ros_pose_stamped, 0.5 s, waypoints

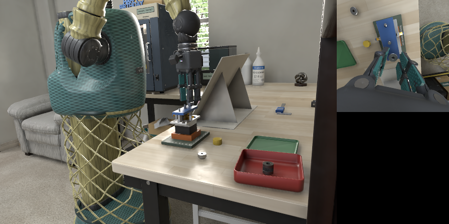R 561 -239 906, 1 0 -100, -85 53 -1, 30. Camera 902 -1020 1054, -47 85 -23, 88 47 -6
pose: {position: {x: 0.5610, y: -0.2387, z: 0.9057}, orientation: {x: -0.485, y: 0.874, z: -0.003, w: 0.002}}
gripper: {position: 0.0302}

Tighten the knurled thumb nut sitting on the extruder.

pose: {position: {x: 0.5611, y: -0.2390, z: 0.8927}, orientation: {x: -0.822, y: 0.570, z: -0.003, w: 0.000}}
